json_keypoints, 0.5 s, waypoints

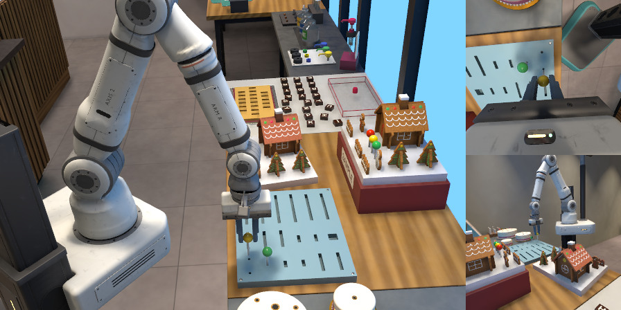R 249 -280 77, 0 0 -100, -65 76 0, 23. Base. Camera -428 -853 874, 63 56 -54, 64 -77 -6
{"arm": {"points": [248.8, -280.3, 196.7, 262.8, -296.2, 76.6, 234.8, -263.5, 76.7]}, "base": [0.0, 0.0, 0.000]}

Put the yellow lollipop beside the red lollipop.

{"arm": {"points": [372.5, -192.5, 259.1, 384.8, -205.8, 139.1, 359.4, -178.7, 139.2]}, "base": [-0.1, 0.0, 0.000]}
